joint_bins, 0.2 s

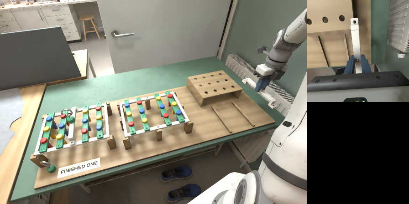R joints 57 32 98 0 50 -43, 362 -462 149, 0 0 -100, -24 -97 0, 17. Torso joints 543. Base. Camera 104 221 632, 63 -33 -70, -49 -87 -3

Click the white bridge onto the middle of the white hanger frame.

111 113 148 128 123 145 19 128 128 128 128
